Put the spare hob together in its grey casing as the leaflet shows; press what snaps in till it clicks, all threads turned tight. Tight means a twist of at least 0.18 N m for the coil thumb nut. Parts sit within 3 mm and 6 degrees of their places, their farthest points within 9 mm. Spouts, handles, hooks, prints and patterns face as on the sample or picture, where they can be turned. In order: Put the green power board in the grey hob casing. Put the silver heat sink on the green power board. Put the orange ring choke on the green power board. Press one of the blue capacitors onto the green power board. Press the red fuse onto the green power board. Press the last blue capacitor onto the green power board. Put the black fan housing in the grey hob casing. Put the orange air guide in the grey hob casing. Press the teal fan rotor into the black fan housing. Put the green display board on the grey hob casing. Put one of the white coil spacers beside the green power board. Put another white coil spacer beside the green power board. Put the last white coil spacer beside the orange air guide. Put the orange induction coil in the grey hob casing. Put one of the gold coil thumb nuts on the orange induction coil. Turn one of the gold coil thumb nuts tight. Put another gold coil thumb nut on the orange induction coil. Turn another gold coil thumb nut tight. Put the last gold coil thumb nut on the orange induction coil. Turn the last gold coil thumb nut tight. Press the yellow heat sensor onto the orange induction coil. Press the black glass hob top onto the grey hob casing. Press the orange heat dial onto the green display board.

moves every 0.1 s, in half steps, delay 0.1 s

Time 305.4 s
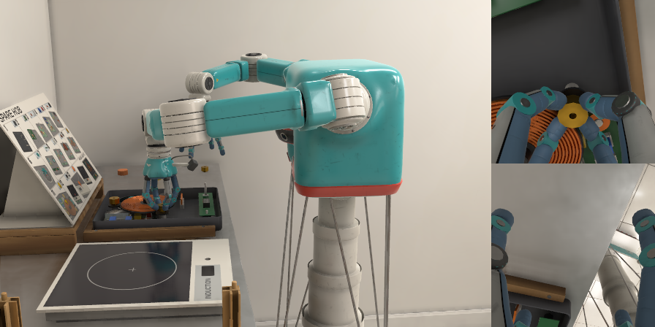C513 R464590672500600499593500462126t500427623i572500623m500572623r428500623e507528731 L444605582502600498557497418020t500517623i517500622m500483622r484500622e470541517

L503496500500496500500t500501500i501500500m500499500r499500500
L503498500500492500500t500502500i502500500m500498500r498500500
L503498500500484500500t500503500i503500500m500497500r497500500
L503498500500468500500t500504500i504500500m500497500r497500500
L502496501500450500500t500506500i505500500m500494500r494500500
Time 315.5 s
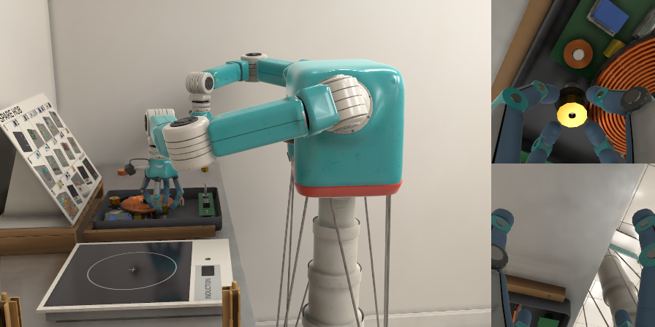C513 R464590672500600499593500462126t500427623i572500623m500572623r428500623e507528731 L444605582498600500400498501037t500525623i526500624m500474623r475500623e472552514

L500496500500388500500
L500498500498390499500
L502498501498390499500
L503498500500388500500
L503496500500396500500
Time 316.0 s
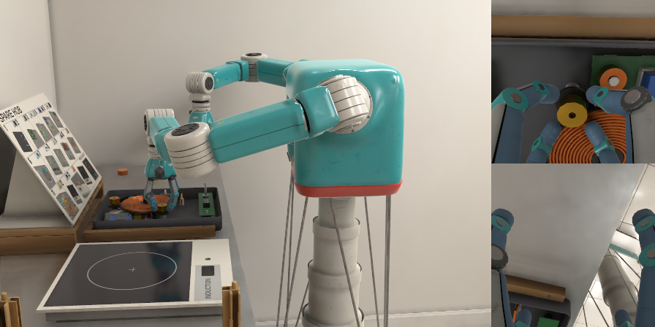C513 R464590672500600499593500462126t500427623i572500623m500572623r428500623e507528731 L444606582499600498447498415037t500525623i526500624m500474623r475500623e473556516

L503496500500434500500
L500496500
hold
L500498500500500500500
hold
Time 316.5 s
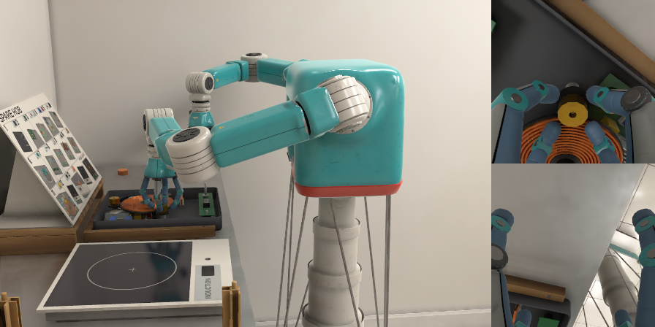C513 R464590672500600499593500462126t500427623i572500623m500572623r428500623e507528731 L444605582500600498495498400037t500525623i526500624m500474623r475500623e473558517

Lt500496500i495500499m500504500r503500500
L503496500500502500500t500495500i494500499m500505500r504500500
L503496500500504500500t500495500i494500500m500505500r504500500
L503498500500508500500t500495500i495500500m500505500r504500500
L503498500500510500500t500495500i495500500m500505500r504500500
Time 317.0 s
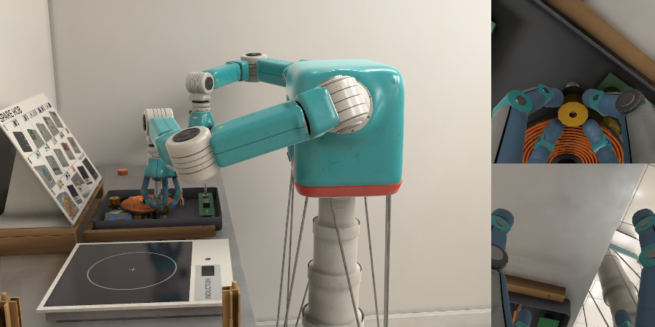C513 R464590672500600499593500462126t500427623i572500623m500572623r428500623e507528731 L444605582500600498493498400028t500520623i520500623m500479623r478500623e473558517

L500498500499514502500t500499500i495500500m500505500r504500500
L500498500499524502500t500501500i500500499m500501500r504500501
L502498501500540500500i500500499r505500500
L501498498500558500500t500495498i494500498m500506498r504500498
L501498498500580500500t500489495i484500493m500515493r513500493
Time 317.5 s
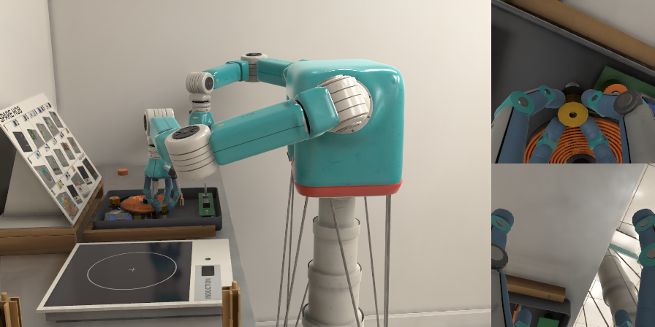C513 R464590672500600499593500462126t500427623i572500623m500572623r428500623e507528731 L444605582499600497468497405025t500520624i520500623m500481624r482500624e473557517

L503498500500596500500t500485493i478500489m500521489r518500489
L503496500500602500500t500487494i480500490
L503496500502604501500r517500491
L503496500502604501500
L503496500500604500500
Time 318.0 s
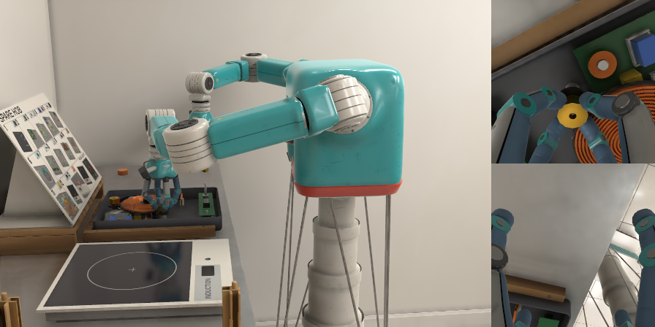C513 R464590672500600499593500462126t500427623i572500623m500572623r428500623e507528731 L444606582497600499406497465020t500517623i517500623m500483623r483500623e472553515

L501496498500604500500m500519490
L501496498500604500500
L501496498502604501500
L500496500502604501500
L500496500500604500500t500487493i479500489m500520489r518500490
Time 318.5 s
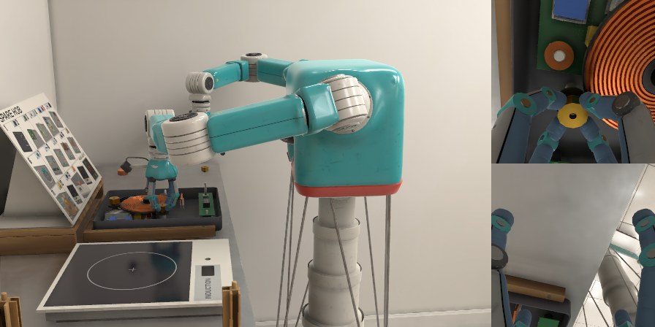C513 R464590672500600499593500462126t500427623i572500623m500572623r428500623e507528731 L444606582498600502418497557020t500517623i517500623m500483623r483500623e471549514

L500496500500604500500t500488494i481500490m499519490r517500491
L500496500502604501500t500486493i478500488m499522488r519500489
L500496500502604501500t500488494i481500490m499519490r517500491
L500496500500606500500t500487493i479500489m499520489r518500490
L500496500500604500500t500485492i477500487m499523487r520500488
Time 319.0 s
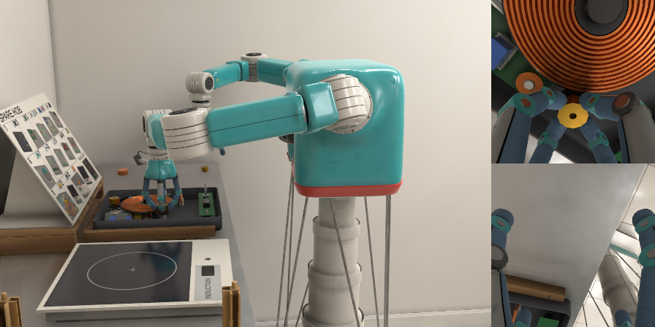C513 R464590672500600499593500462126t500427623i572500623m500572623r428500623e507528731 L444606582500600503500497600020t500517623i517500623m500483623r483500623e471546513

L500496500502604501500t500484491i475500485m499525485r523500487
L502496501502604501500t500483490i474500484m499526484r524500486
L502496501500604500500m499526484
L502496501500604500500t500485492i477500487m499522487r520500489
L502496501500604500500t500488494i481499490m499519490r516499491
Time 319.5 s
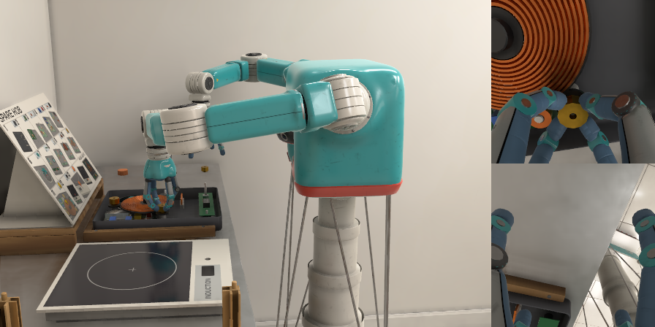C513 R464590672500600499593500462126t500427623i572500623m500572623r428500623e507528731 L444606582502600501582498557020t500517623i517500623m500483623r483500623e470544515

L502496501500606500500t500486493i478499488m499521488r519499490e500500503
L502496501500606500500t500484492i476499486m499524486r521499488
L502496501500598500500t500483490i474499484m499526484r524499486
L502496501500562500500m499526484
L503496500500524500500m499526484r523499486
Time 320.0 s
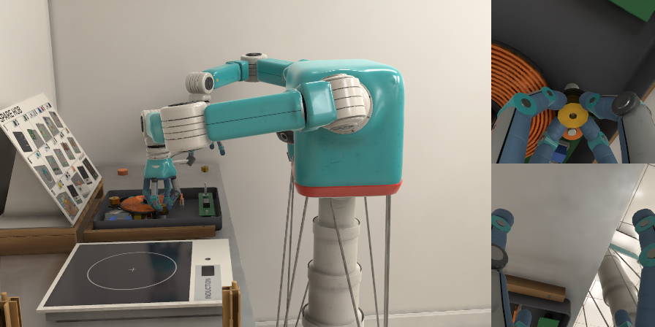C513 R464590672500600499593500462126t500427623i572500623m500572623r428500623e507528731 L444606582502600499596497471020t500517623i517500623m500483623r483500623e470543516

Lm499526484r523499486
Li474499484m498526484r523499486
Li474499484m498526484r523499486
Li474499484m498526484r523499486
Li474499484m498526484r523499486
Li474499484m498526484r523499486
Li474499484m498526484r523499486
Li474499484m498526484r523499486
Li474499484m498526484r523499487
Li474499484m498526484r523499487
Li474499484m498526484r523499487 E492500
Li474499484m498526484r523499487 E469500
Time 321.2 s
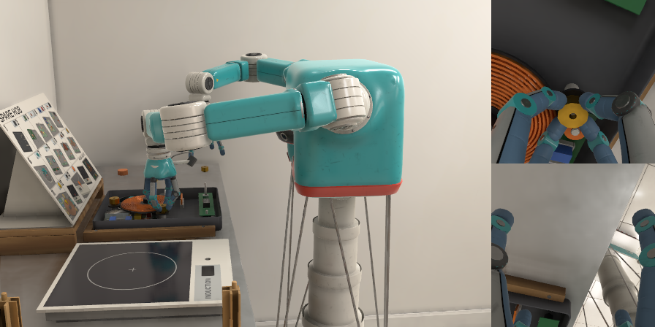C513 R464590672500600499593500462126t500427623i572500623m500572623r428500623e507528731 L444606582502600499595497468020t500517623i517500623m500483623r483500623e470543516

Li474499484m498526484r523499487 E436500
Li473499484m498526484r523499487 E403500
Li473499484m498526484r523499487 E379500
Li473499484m497526484r523499487 E369500
Li473499484m497526484r523499487 E376500
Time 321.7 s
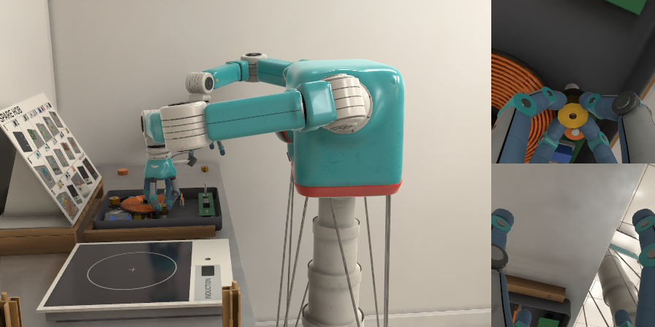C513 R464590672500600499593500462126t500427623i572500623m500572623r428500623e507528731 L444606582502600499595497468020t500517623i517500623m500483623r483500623e470543516

Li473499484m497526484r523499487 E398500
Li473499484m497526484r523499487 E432500
Li473499484m497526484r523499487
Li473499483m497526484r523499487
Li473499483m497526484r523499487
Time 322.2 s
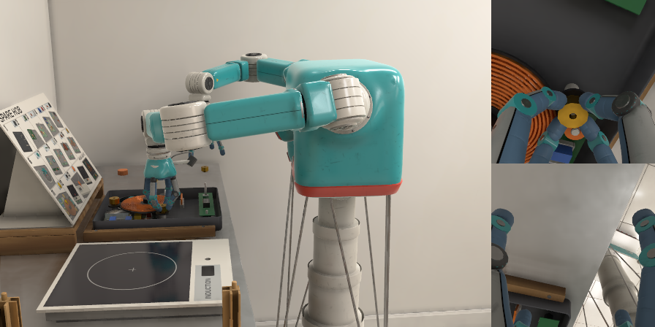C513 R464590672500600499593500462126t500427623i572500623m500572623r428500623e507528731 L444606582502600499595497468020t500517623i517500623m500483623r483500623e470543516

Li473499483m497526484r523499487
Lt499483490i473499483m497526484r523499487
Lt499483490i473499483m497526484r523499487
Rt500502500i499500500m500499500r501500500 Lt499484492i476499486m498524486r521499489
R501498512500496500500t500510500i490500500m500490500r510500500 L502494501t500493497i488499495m498511495r510499496
R501502529500490500500t500512500i488500500m500488500r512500500 Lt500501500i501500500m500499500r499500500
R498506554500482500500t500510499i489500499m500489499r511500499 Lt500502500i502500500m500498500r499500500
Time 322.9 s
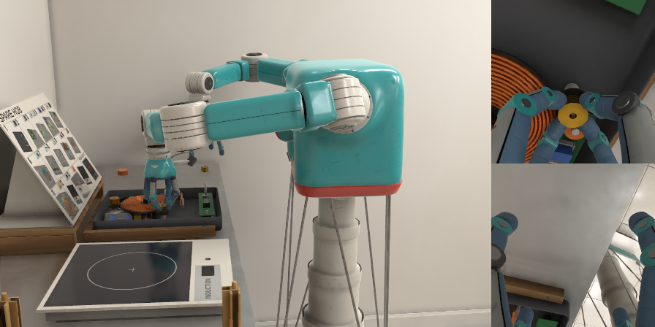C513 R464590674500600499593500464119t500434624i566500624m500566624r434500624e508528731 L444606582502600499595497468021t500518623i518500623m500483623r483500623e470543516

R497510573500474500500t500507499i490500499m500490499r510500499 L504492499t500503500i503500500m500498500r498500500
R495512585500470500500t500506500i489500500m500489500r511500500 L502486500t500503499i503500499m500497499r497500499
R497514591500466500500t500505500i488500500m500488500r512500500 L502478500t500505500i505500500m500495499r495500499
R495514594500466502500t500506500i488500500m500488500r512500500 L502470500m500495500
R495512594500466502500t500507500i488500500m500488500r512500500 L500466500
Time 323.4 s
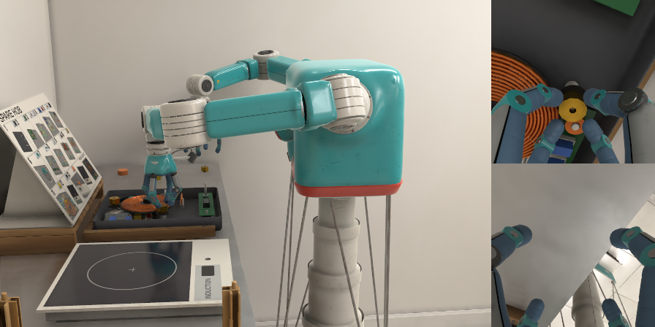C513 R462594695500600499599499489090t500446623i549500623m500549623r451500623e518526737 L445602582502600499594497467032t500523623i522500623m500477623r478500623e470542516

R495512594500466500500t500508500i488500500m500488500r512500500 L500466500500500502500i502500500m500499500
R495514594500466500500t500508500i488500500m500488500r512500500 L502470500501500504500t500501500
R496514587500468500500t500509500i488500500m500488500r512500500 L502480500501502504500
R496510581500470500500t500512500i489500500m500489500r511500500
R496508563500476502500t500512500i495500500m500495500r505500500
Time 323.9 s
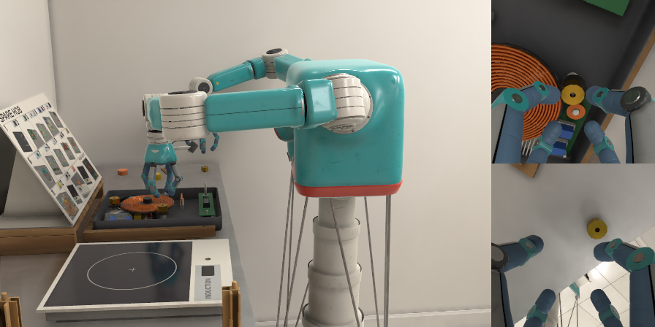C513 R460598719501600499598499519060t500458623i532500623m500532623r468500623e527525740 L444596582500600499594500466036t500525623i525500623m500475623r476500623e470538515

R496506544500482502500t500512500i495500500m500495500r505500500 L502498500
R500500525t500502500i496500499m500496499r504500499
R502498510502496500500t500511496i479500492m500479492r521500492
Rt500505500i499500500m500499500r501500500
R502498500500500500500t500511497i488500495m500488495r512500495
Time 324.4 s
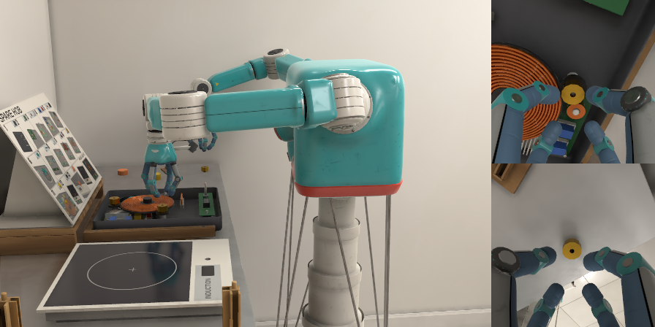C513 R460599728500600500595500530030t500474621i517500620m500517620r483500620e529526740 L445596582500600499594500466036t500525623i525500623m500475623r476500623e470537515

Rt500499502i509500503m500509503r491500503
hold
hold
hold
L500498500
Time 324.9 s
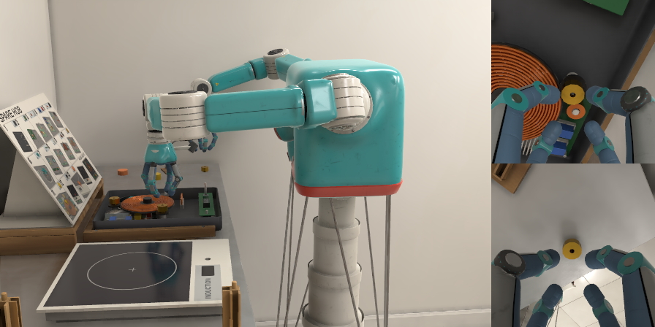C513 R460599728500600500595500530036t500474623i524500623m500524623r476500623e529526740 L444596582500600499594500466036t500525623i525500623m500475623r476500623e470537515

hold
hold
R503512497500490500500
R505528495500480500500
R507542494500472500500
R507546494500470500500e491510498
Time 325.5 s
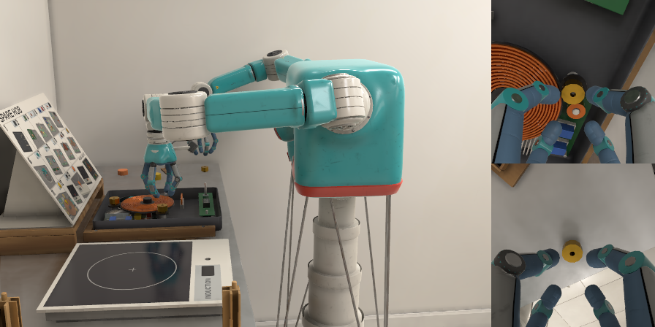C513 R460604727500600500592500539038t500474623i525500623m500525623r475500623e528527740 L444596582500600499594500466036t500525623i525500623m500475623r476500623e470538515

R507548496500476500500e489516498
R502542500500484502500e489522498
R502536500e491518498
R502524500500498500500
R502510500
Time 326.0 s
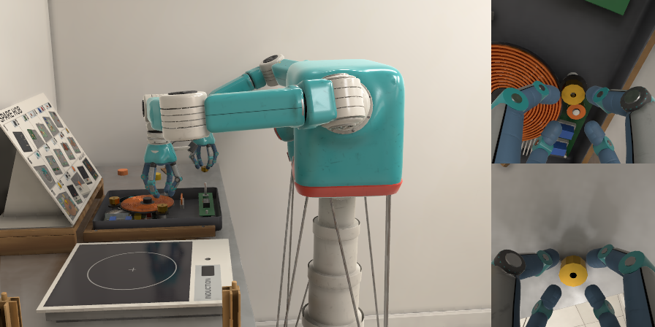C513 R461616726500600500585500553038t500474623i525500623m500525623r475500623e526531740 L444596582500600499594500466036t500525623i525500623m500475623r476500623e470538515

R502502500
hold
hold
Rt500505500i497500500m500497500r503500500
Ri496500500m500496500r504500500
Rt500505500i496500500m500496500r504500500
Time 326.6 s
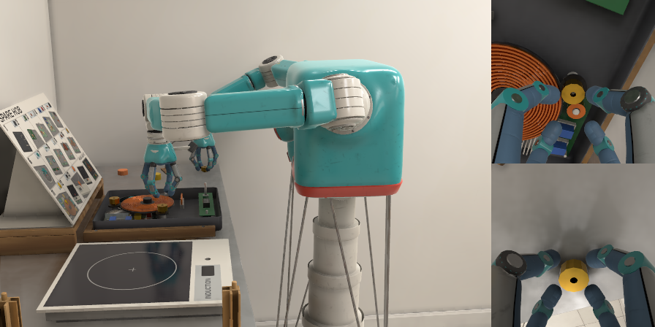C513 R461617726500600500585500553034t500477623i524500623m500524623r476500623e525532740 L444596582500600499594500466036t500525623i525500623m500475623r476500623e470538515

Rt500505500i496500500m500496500r504500500
Rt500505500i496500500m500496500r504500500
Rt500505500i496500500m500496500r504500500
Rt500502500i496500500m500495500r504500500
Rt500500499i495500500m500501500r500500501
Rt500508496i491500496m500491496r509500496
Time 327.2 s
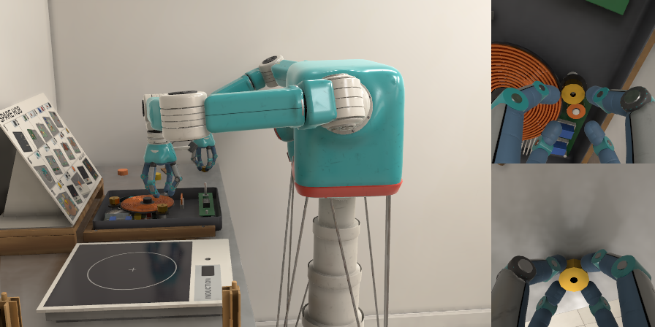C513 R461617726500600500585500553023t500483624i519500623m500520624r481500623e525532740 L444596582500600499594500466036t500525623i525500623m500475623r476500623e470538515

Rt500515492i483500490m500481490r519500490
Rt500517491i479500487m500477487r523500486
Rr522500488
hold
Rm500478487r522500487
